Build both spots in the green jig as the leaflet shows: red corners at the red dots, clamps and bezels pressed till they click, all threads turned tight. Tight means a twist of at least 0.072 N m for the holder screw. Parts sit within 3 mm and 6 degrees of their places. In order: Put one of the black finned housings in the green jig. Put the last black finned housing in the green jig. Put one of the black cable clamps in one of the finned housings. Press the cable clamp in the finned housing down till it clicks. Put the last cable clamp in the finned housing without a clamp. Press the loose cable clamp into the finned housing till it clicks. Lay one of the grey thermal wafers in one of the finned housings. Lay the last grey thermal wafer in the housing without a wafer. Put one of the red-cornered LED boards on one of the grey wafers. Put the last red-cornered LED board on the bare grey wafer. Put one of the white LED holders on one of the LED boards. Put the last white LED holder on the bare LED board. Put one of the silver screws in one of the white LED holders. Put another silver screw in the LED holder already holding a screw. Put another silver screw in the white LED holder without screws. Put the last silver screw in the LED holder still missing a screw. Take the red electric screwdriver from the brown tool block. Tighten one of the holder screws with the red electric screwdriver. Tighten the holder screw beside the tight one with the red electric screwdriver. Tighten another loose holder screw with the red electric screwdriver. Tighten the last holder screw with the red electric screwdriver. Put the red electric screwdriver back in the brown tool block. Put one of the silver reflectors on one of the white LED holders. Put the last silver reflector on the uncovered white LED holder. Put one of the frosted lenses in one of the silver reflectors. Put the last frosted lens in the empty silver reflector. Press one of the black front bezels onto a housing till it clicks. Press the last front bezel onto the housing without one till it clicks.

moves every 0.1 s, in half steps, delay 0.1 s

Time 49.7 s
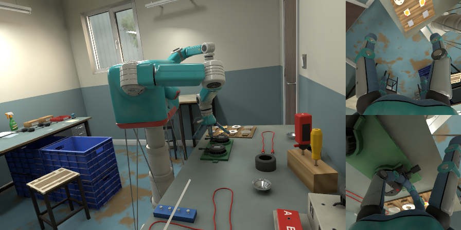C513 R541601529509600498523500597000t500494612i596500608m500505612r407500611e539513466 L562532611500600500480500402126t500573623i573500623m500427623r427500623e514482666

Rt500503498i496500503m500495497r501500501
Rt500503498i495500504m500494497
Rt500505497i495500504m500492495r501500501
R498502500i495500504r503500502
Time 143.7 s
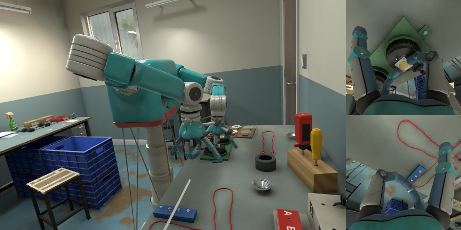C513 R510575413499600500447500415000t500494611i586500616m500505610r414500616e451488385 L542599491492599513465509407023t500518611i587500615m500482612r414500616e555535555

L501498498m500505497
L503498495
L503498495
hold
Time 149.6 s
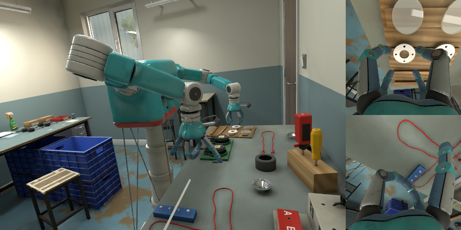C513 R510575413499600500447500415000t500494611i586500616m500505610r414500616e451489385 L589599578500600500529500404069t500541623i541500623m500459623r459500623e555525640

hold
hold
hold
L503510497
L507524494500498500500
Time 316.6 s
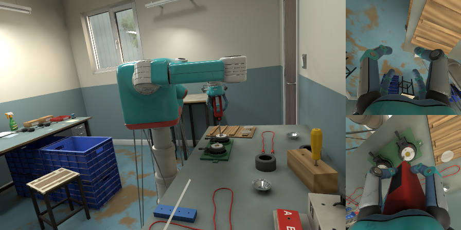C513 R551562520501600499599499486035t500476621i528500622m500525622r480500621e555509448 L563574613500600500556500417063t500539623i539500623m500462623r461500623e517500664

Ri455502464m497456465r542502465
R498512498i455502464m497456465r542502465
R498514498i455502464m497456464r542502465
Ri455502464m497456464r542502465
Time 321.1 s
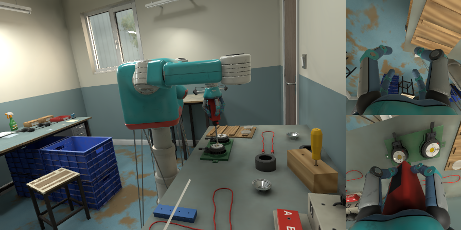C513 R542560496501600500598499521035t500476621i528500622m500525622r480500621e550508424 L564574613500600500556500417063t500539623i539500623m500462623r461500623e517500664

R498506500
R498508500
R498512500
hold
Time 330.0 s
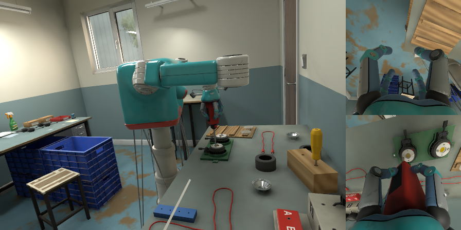C513 R538561487502600500597498524035t500477621i528500622m500525622r480500621e545509415 L563574613500600500556500417063t500539623i539500623m500462623r461500623e517500664

hold
hold
hold
hold
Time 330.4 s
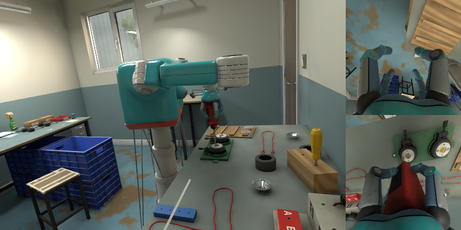C513 R538561487502600500597498524035t500477621i528500622m500525622r480500621e545509415 L563574613500600500556500417063t500539623i539500623m500462623r461500623e517500664

hold
hold
hold
hold
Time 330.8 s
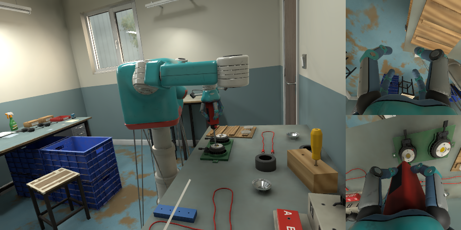C513 R538562487502600500597498524035t500477621i528500622m500525622r480500621e545509415 L564574613500600500556500417063t500539623i539500623m500462623r461500623e517500664

R498510498
R498512498
hold
hold
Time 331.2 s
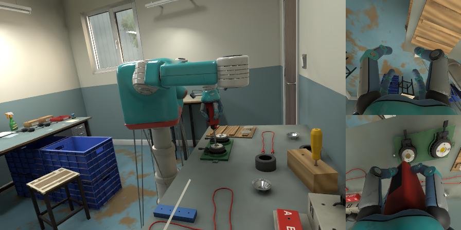C513 R538562487502600500597498524035t500477621i528500622m500525622r480500621e545509415 L563574613500600500556500417063t500539623i539500623m500462623r461500623e517500665

hold
hold
hold
hold
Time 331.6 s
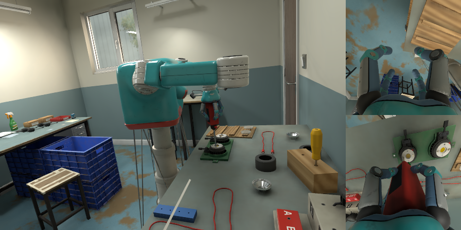C513 R538562487502600500597498524035t500477621i528500622m500525622r480500621e545509415 L564574613500600500556500417063t500539623i539500623m500462623r461500623e517500665

R500510498
R498512498
hold
hold
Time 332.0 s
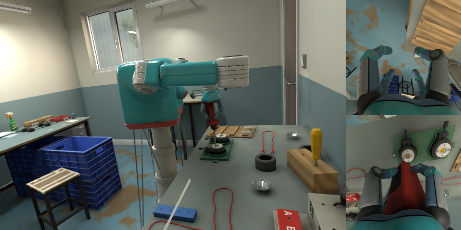C513 R539562487502600500597498526035t500477621i528500622m500525622r480500621e545509415 L564574613500600500556500417063t500539623i539500623m500462623r461500623e517500664

R498510496
hold
hold
R498506498
R498502498498506500500
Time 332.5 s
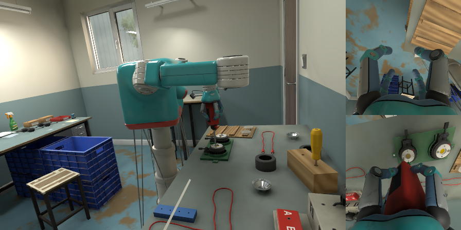C513 R538562487502600500596498527035t500477621i528500622m500525622r480500621e545509415 L564574613500600500556500417063t500539623i539500623m500462623r461500623e517500664

R498502498498498500500
R498502498500488502500
R498502498500476502500
R498502498500468500500
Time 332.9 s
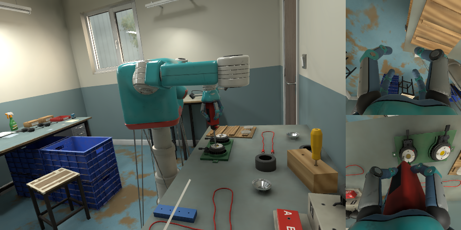C513 R538562487501600500593499537035t500477621i528500622m500525622r480500621e545509415 L564574613500600500556500417063t500539623i539500623m500462623r461500623e517500665

R498502498500472500500
R498500498500480502500
R500486498500490502500
R504470496500500500500
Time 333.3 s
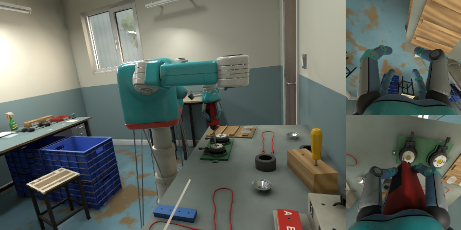C513 R538562487501600500584499554035t500477621i528500622m500525622r480500621e545508414 L564574613500600500556500417063t500539623i539500623m500462623r461500623e517500665

R518456484500518498500
R535452470500536500500
R553456456500554500500
R566462448500566500500
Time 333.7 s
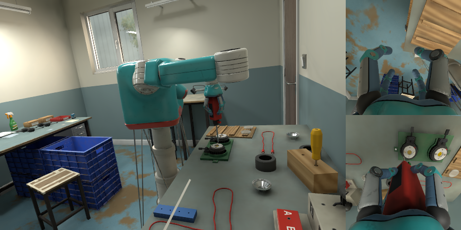C513 R543555483501600500591499542035t500477621i528500622m500525622r480500621e543504411 L564574613500600500556500417063t500539623i539500623m500462623r461500623e517500665

R572468443500570500500
R570474444500570498500
R570480442498570498500
R570482442498570498500
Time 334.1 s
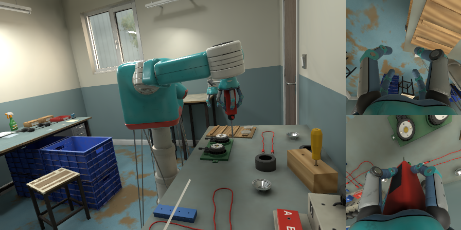C513 R560548470501600499599499486035t500477621i528500622m500525622r480500621e536499401 L564574613500600500556500417063t500539623i539500623m500462623r461500623e517500665

R572484443500570498500
R570486444500570498500
R570490444500570498500
R570490444500570498500e500488502
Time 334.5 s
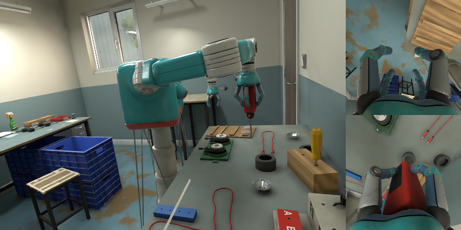C513 R574546459500600499582499443035t500477621i528500622m500525622r480500621e534498399 L564574613500600500556500417063t500539623i539500623m500462623r461500623e517500665

R570492444500568498500
R570494444500570498500
R570502444498570498500
R570506446498568498500
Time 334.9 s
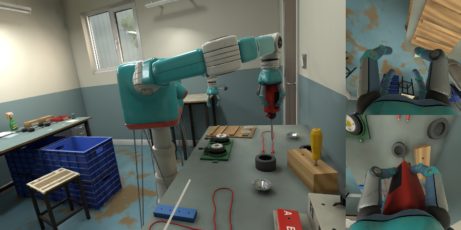C513 R590545447499600499542499409035t500477621i528500622m500525622r480500621e535497400 L564574613500600500556500417063t500539623i539500623m500462623r461500623e517500664

R563512450498562498500
R553516458500552498500
R535520470500536498500
R518520484500520498500
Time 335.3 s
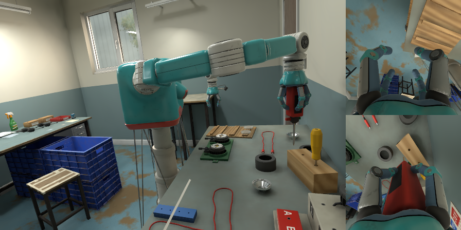C513 R605549435498600499493499400035t500477621i528500622m500525622r480500621e540500406 L564574613500600500556500417063t500539623i539500623m500462623r461500623e517500664

R505512495498508498500
hold
hold
R498494500
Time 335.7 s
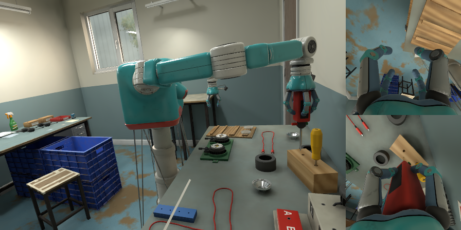C513 R607553433499600498487498401035t500477621i528500622m500525622r480500621e540501407 L564574613500600500556500417063t500539623i539500623m500462623r461500623e517500664

hold
hold
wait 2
R509502507502498498500
R520510514502494498500
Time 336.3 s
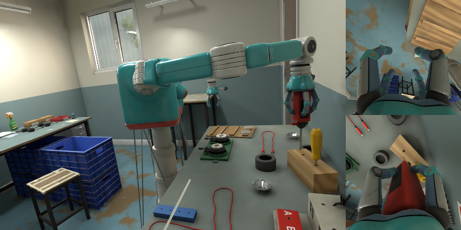C513 R607553433499600498488498401035t500477621i528500622m500525622r480500621e540501407 L564574613500600500556500417063t500539623i539500623m500462623r461500623e517500665

R518514512
R509514507
R502514504500498500500
R498512500
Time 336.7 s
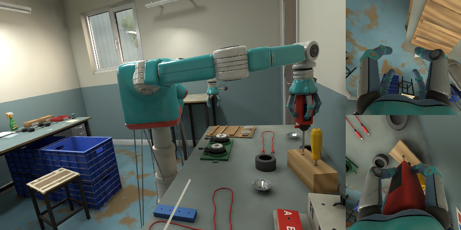C513 R611557436499600499491499400035t500477621i528500622m500525622r480500621e543504410 L564574613500600500556500417063t500539623i539500623m500462623r461500623e517500665

R498506500
hold
hold
hold
R498512500
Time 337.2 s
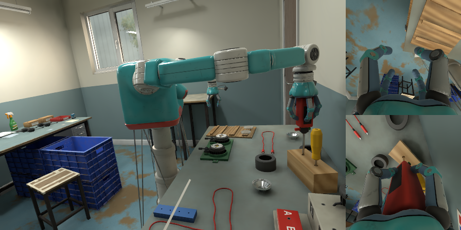C513 R611559436499600499491499400035t500477621i528500622m500525622r480500621e543504410 L564574613500600500556500417063t500539623i539500623m500462623r461500623e517500665

R498530500
R498544500
R498546500
R498542500
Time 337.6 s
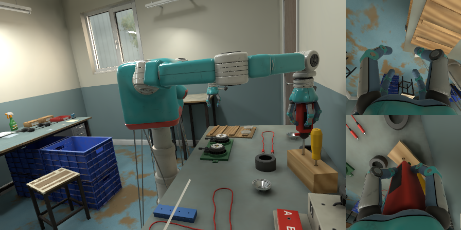C513 R611567436499600499491499400035t500477621i528500622m500525622r480500621e543509411 L564574613500600500556500417063t500539623i539500623m500462623r461500623e517500665

R498530500
R498516502
R498506502t500526485i462499477m500464476r535499475
Rt500510496i485500495m500485495r514500494
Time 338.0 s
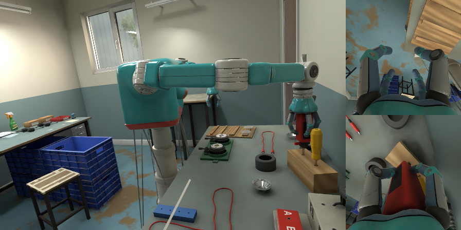C513 R610573436499600499491499400035t500477621i528500622m500525622r480500621e543512411 L564574613500600500556500417063t500539623i539500623m500462623r461500623e517500665

Rt500499500i500500501m500500501r500500501
Rt500498500i502500500m500502500r499500500
Rt500497500i502500500m500502500r498500500
Rt500497499i503500499m500503499r497500499
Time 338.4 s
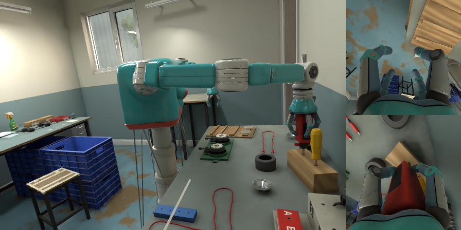C513 R610573436499600499491499400040t500474622i530500623m500527623r477500622e543512411 L564574613500600500556500417063t500539623i539500623m500462623r461500623e517500665

Rt500493500i506500500m500507500r489500500
Rt500494501i505500500r487500500
Ri502500501r491500501
Rt500498501
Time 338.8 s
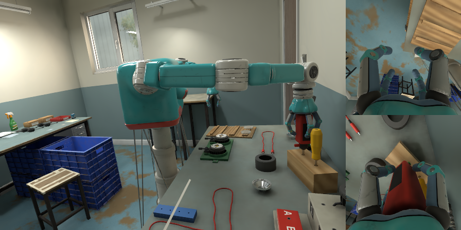C513 R611573436499600499491499400052t500467622i535500623m500533623r467500622e543512411 L564574613500600500556500417063t500539623i539500623m500462623r461500623e517500665

Rt500499501
hold
Rt500499500
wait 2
R498480500
R498458500
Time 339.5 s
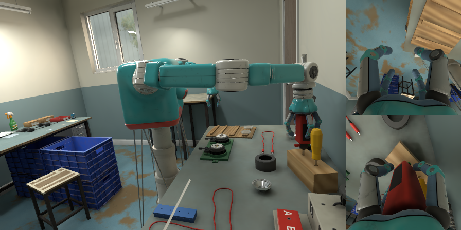C513 R610573436499600499491499400056t500465623i535500623m500534623r465500623e543512411 L564574613500600500556500417063t500539623i539500623m500462623r461500623e517500665

R498430500
R498412498
R498400496
R493402495t500496500i505500500m500505500r496500500
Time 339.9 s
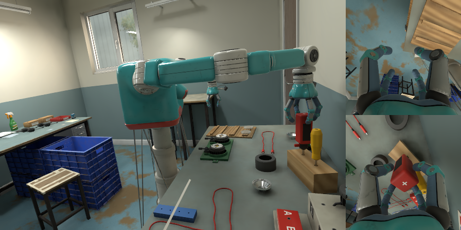C513 R611557436500600499491499400056t500465623i535500623m500534623r465500623e543505410 L564574613500600500556500417063t500539623i539500623m500462623r461500623e517500665

R482426480t500491500i510500500m500510500r491500500
R470458465502500500500t500491500
R450494447
R434524437
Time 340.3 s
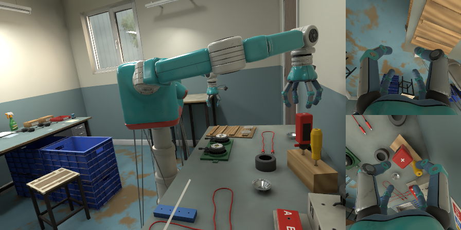C513 R606544430500600500491500400072t500457623i543500623m500542623r458500623e539497406 L564574613500600500556500417063t500539623i539500623m500462623r461500623e517500664

R424548438
R419564447
R417574459
R418580467
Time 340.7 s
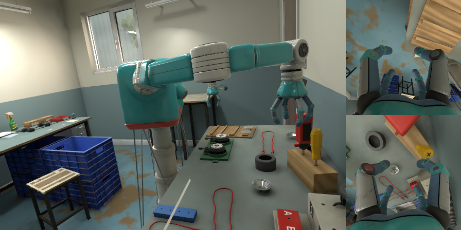C513 R588558417500600500491500400075t500456623i544500623m500544623r456500623e521502388 L564574613500600500556500417063t500539623i539500623m500462623r461500623e517500664

R421584477
R422588485
R426592490
R433594496502500500500
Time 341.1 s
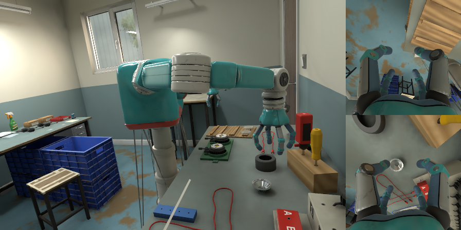C513 R571578413500600500491500400075t500456623i544500623m500544623r456500623e508507380 L564574613500600500556500417063t500539623i539500623m500462623r461500623e517500664

R448588500
R464574500
R478554501
R490534501
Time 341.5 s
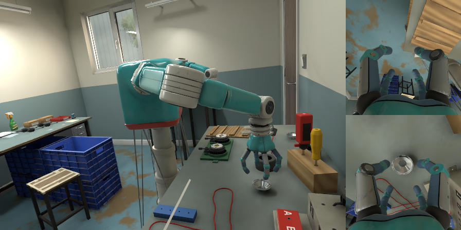C513 R563595413500600501491501400075t500456623i544500623m500544623r456500623e504513379 L564574613500600500556500417063t500539623i539500623m500462623r461500623e517500665

R498514500
hold
R498498500
hold
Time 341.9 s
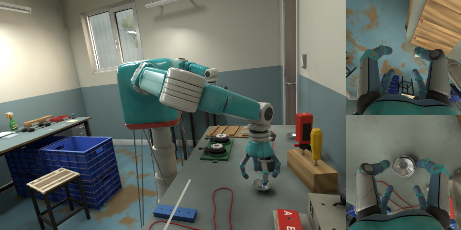C513 R562597413500600501491501400075t500456623i544500623m500544623r456500623e505514379 L564574613500600500556500417063t500539623i539500623m500462623r461500623e517500665

hold
hold
R505514505
R507532509e519516510
R505540507498498500500
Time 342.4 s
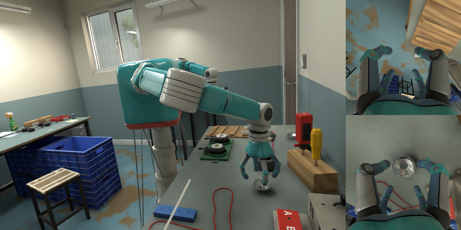C513 R563598414500600501491501400075t500456623i544500623m500544623r456500623e505515379 L564574613500600500556500417063t500539623i539500623m500462623r461500623e517500664

R502534504
R500520502
hold
hold
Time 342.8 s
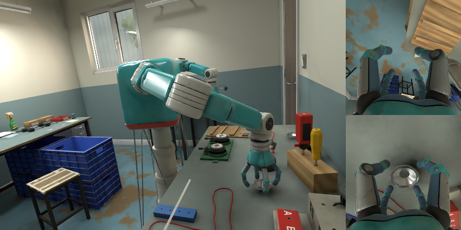C513 R564606415500600500491500400075t500456623i544500623m500544623r456500623e508519381 L564574613500600500556500417063t500539623i539500623m500462623r461500623e517500665

R498498500t500504500i496500500m500496500r504500500
Rt500512500i489500500m500489500r511500500
Rt500504500i494500499m500494500r506500500
Rt500502500i498500500m500498500r502500500
Rt500504500i495500500m500496500r504500500
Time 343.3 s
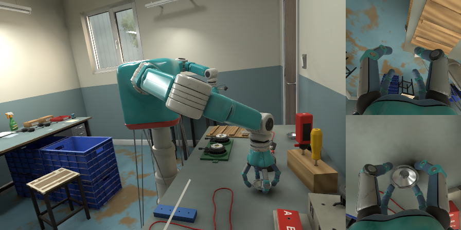C513 R564606415500600500491500400061t500463623i537500623m500537623r463500623e508519381 L564574613500600500556500417063t500539623i539500623m500462623r461500623e517500665

Rt500504500i496500500
Rt500508498i490500498m500491498r510500498
Rt500501500i498500500m500499500r501500500
Rt500505499i493500499m500494499r506500499
Rt500507499i489500498m500490498r510500498
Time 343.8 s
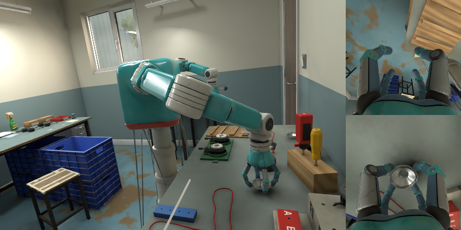C513 R564606415500600500491500400056t500466623i534500623m500535623r465500623e508519381 L564574613500600500556500417063t500539623i539500623m500462623r461500623e517500665

hold
Rt500507498
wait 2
R498480504
R498464514500496500500
R495454545498488498500
